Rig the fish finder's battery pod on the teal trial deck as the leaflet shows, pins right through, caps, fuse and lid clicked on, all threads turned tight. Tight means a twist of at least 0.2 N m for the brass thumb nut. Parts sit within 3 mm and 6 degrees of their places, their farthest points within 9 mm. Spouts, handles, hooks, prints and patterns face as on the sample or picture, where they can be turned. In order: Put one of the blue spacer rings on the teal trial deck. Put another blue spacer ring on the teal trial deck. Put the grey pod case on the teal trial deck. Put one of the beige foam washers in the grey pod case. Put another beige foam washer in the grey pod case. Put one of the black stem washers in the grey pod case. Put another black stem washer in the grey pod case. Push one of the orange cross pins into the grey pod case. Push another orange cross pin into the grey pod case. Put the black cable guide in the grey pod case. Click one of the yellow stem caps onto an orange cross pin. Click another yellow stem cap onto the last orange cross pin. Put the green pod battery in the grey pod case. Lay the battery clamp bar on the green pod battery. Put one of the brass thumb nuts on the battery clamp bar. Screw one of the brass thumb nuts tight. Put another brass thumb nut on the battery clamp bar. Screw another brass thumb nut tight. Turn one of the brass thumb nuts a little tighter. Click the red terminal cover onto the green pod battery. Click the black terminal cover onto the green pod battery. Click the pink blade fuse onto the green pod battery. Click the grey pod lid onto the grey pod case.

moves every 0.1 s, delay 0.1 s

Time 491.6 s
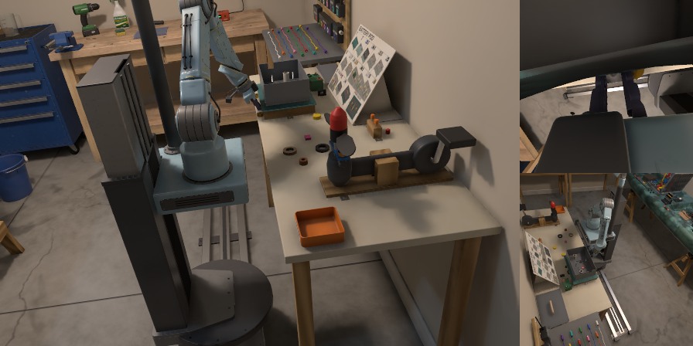C532 R480675662546589504509500400018e440561619

R499499501500500504500
R499499501500500504500
R499500500500500503500
R498500501500501504500
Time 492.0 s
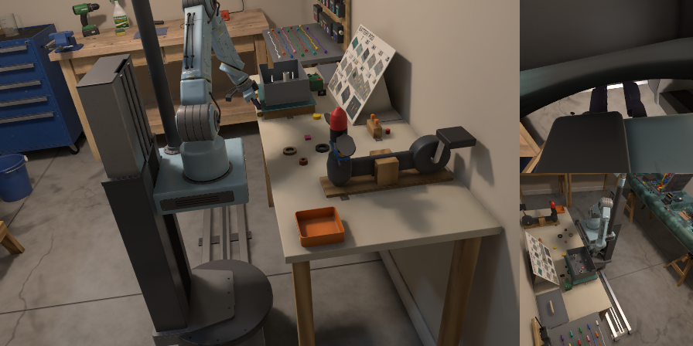C532 R480674663542590504508500400018e443560618

R496498502500502505500
R494497504499504505500
R491496507499506505500
R488496510500507506500
